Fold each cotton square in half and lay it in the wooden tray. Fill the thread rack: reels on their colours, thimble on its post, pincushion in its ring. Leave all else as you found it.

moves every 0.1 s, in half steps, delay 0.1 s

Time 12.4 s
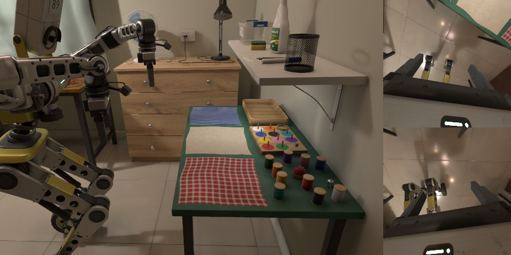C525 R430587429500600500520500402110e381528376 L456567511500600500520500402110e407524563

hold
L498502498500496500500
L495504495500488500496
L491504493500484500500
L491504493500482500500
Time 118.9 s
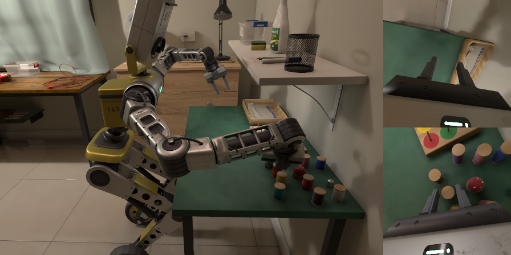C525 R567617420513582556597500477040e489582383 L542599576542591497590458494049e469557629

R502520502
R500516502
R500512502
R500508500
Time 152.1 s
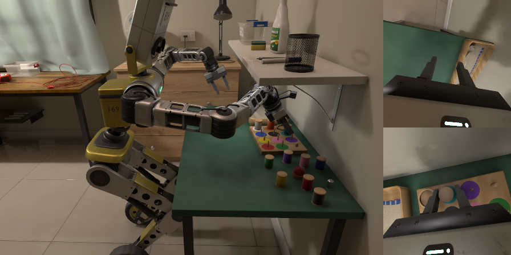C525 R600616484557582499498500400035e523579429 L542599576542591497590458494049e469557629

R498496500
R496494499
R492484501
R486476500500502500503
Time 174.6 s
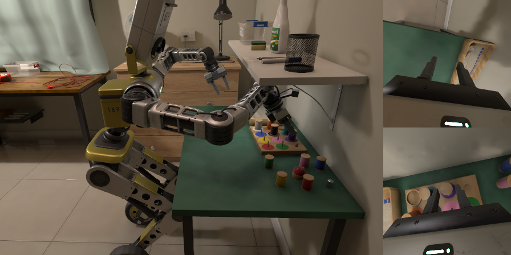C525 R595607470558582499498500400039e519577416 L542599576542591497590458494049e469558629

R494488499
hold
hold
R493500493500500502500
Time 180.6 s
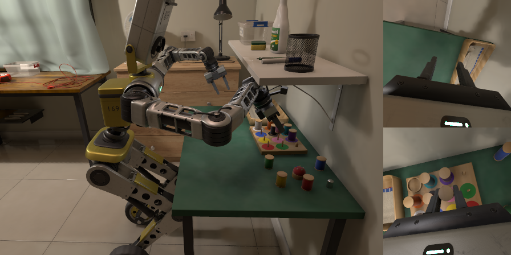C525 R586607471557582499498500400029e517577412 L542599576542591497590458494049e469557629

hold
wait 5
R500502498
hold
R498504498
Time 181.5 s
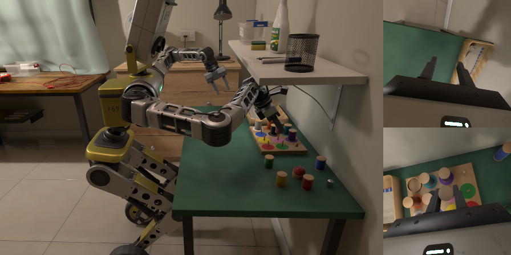C525 R586608470557582499498500400029e517577412 L542599576542591497590458494049e469557629

R498506498
R500508500
R500510500
R500512500
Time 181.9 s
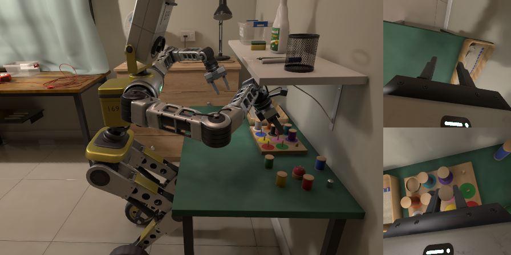C525 R586609470557582499498500400029e517578411 L542599576542591497590458494049e469557629

R500512500
R500512500
R498510500
R498510500
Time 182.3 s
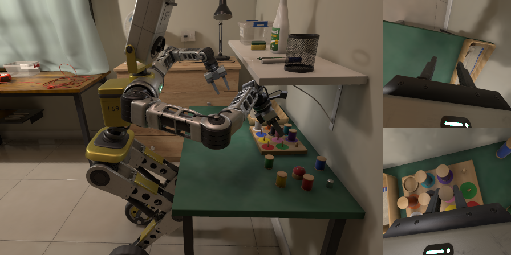C525 R586612470557582499498500400029e516579411 L542599576542591497590458494049e469557629

R500510500
R502510500
R500510500
R500512500
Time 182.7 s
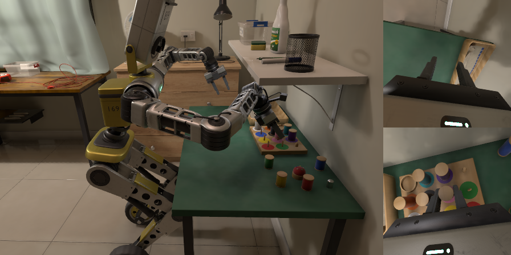C525 R586614470557582499498500400029e516580411 L542599576542591497590458494049e469557629

R500512500
R500510500
R500506500
R500504500
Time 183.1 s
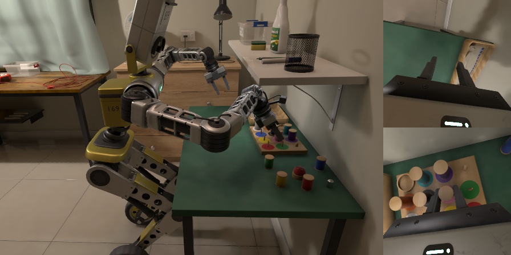C525 R586616470557582499498500400029e516581411 L542599576542591497590458494049e469557629

hold
hold
R500502500500498500510
R498500500
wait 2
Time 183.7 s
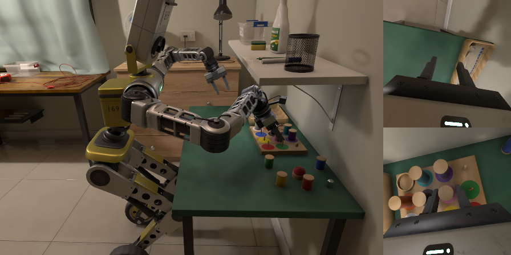C525 R586616470557582499499500400039e516581411 L542599576542591497590458494049e469557629

R500496500
R498494500
R492484501
R486472500
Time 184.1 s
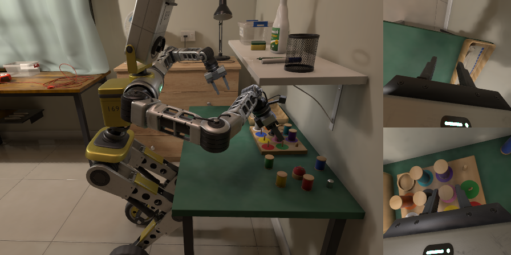C525 R585614470557582499499500400039e516581410 L542599576542591497590458494049e469557629

R482466499
R482466499
R484472500
R488478500
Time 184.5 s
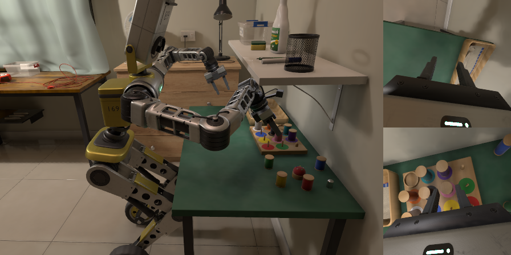C525 R582608470557582499499500400039e515578409 L542599576542591497590458494049e469557629

R494488501
hold
hold
hold
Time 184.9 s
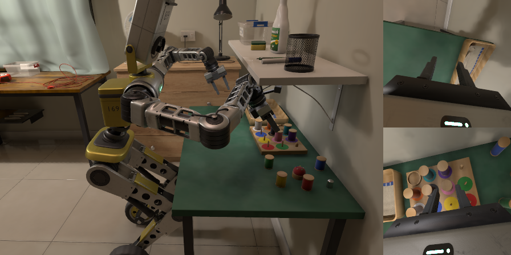C525 R580606470557582499499500400039e515577409 L542599576542591497590458494049e469557629

R502502488
R504504472502502500500
R504504448e477498464
R505506430500502500503e469498455
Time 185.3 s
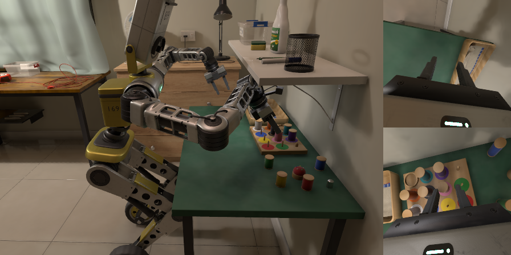C525 R581606464557582499498501400039e513577405 L542599576542591497590458494049e469557629

R511508419e463502452
R515510415500502500500e464500456
R521514416
R527516419500502500500
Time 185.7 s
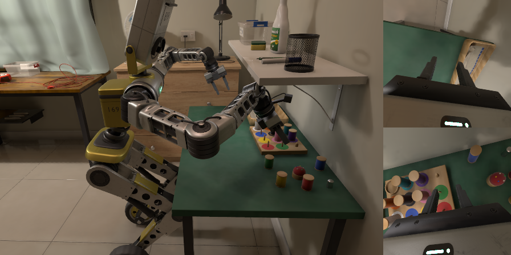C525 R585609444557582498497500400042e505578395 L542599576542591497590458494049e469558629

R531518420
R532518424500502500500
R534518438
R535518455
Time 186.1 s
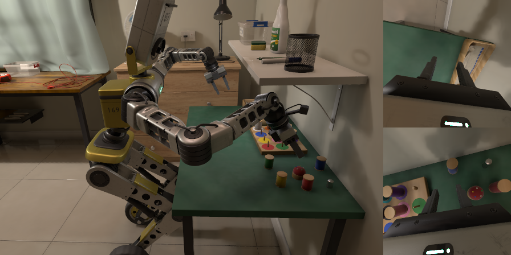C525 R592613429557582498495501400042e501579391 L542599576542591497590458494049e469558629

R538516476
R540516490
R539516496
R535516497
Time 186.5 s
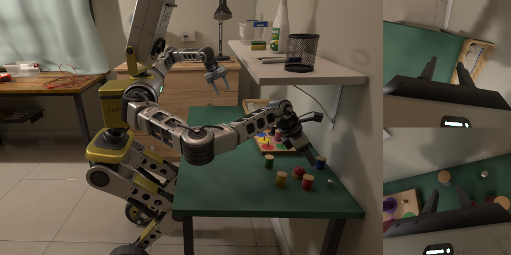C525 R601617426557582498495501400042e504581395 L542599576542591497590458494049e469558629

R531516499
R526514500
R520514499
R518514499
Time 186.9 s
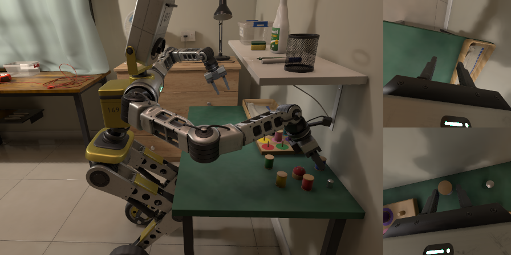C525 R606619426557582498495501400042e508582399 L542599576542591497590458494049e469558629

R514510500
R508504501
R504502499
hold
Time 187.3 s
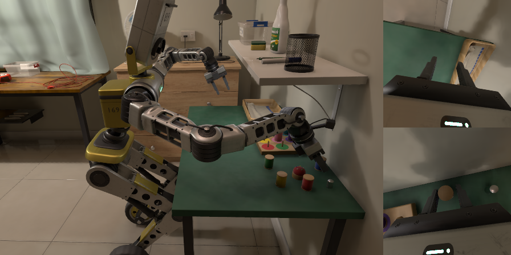C525 R608621426557582498495501400042e509582401 L542599576542591497590458494049e469558629

hold
hold
R500498500500502500460
R500500500500502500460
R500500502500500500471
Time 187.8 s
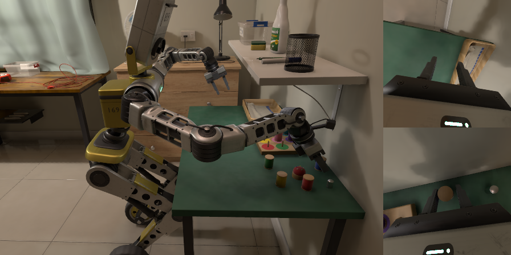C525 R608621426557582497494501400029e509582401 L542599576542591497590458494049e469558629

hold
R500500500
hold
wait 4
R496494499498500500500e497490495
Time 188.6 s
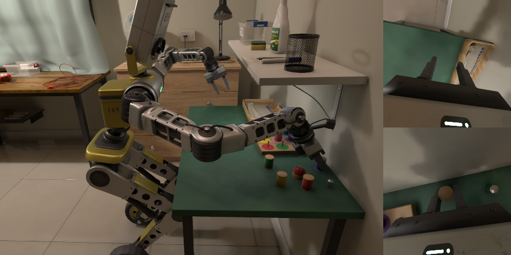C525 R608621426557582498495501400029e509583401 L542599576542591497590458494049e469558629

R492490501
R484482501
R474480500
R464476500
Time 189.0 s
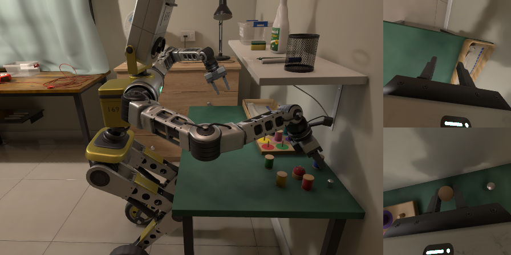C525 R604618426557582497495500400029e507580398 L542599576542591497590458494049e469558629

R457478501
R455480503
R455482505
R456482511
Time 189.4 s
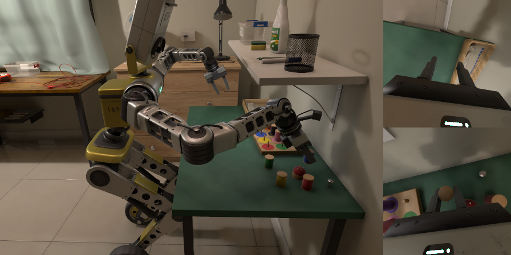C525 R593612427557582497495500400029e502579392 L542599576542591497590458494049e469558629

R454484521
R454484535500498500500
R454486548
R455488556e502490500
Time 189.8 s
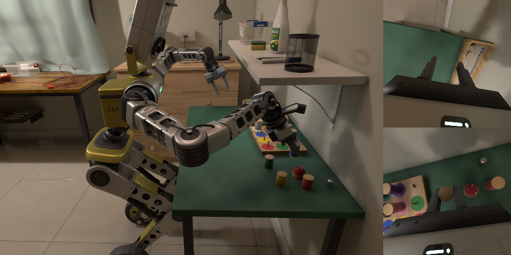C525 R584609434558582497496500400029e499579390 L542599576542591497590458494049e469558629

R456488560500498500500
R464490563
R471494566
R479498572500498502500
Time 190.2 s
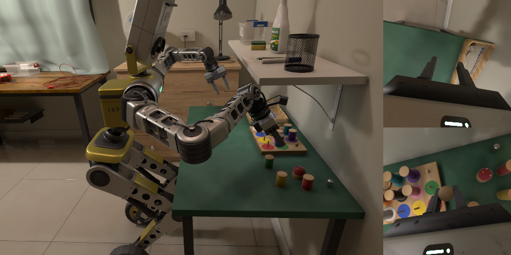C525 R576607448558582498496500400029e502577393 L542599576542591497590458494049e469558629

R484500574
R488500575500498500500
R489500573
R492500567e532496541
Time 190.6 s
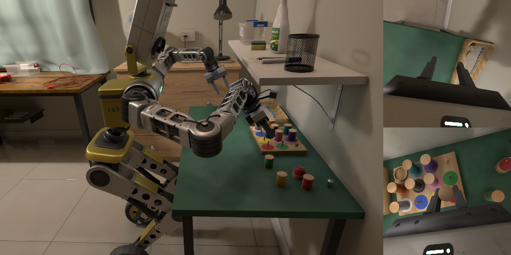C525 R573607464558582498498499400029e511578402 L542599576542591497590458494049e469558629

R494500562500498500500e530494543
R497502556e526496540
R500502551
R501500547
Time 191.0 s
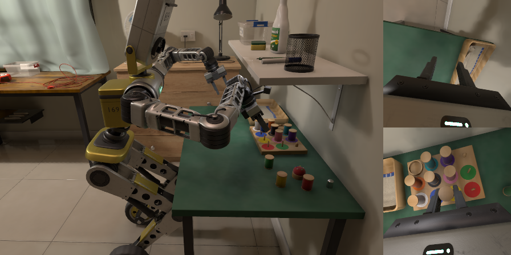C525 R573608477557582499498499400029e517577411 L542599576542591497590458494049e469558629

R502500541
R502500529
R501500516
R499500508
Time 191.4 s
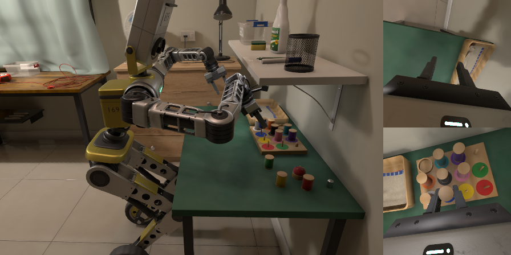C525 R573608483558582498498499400029e520577417 L542599576542591497590458494049e469558629

hold
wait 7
R502502500
R502504500502500500500
R502506502
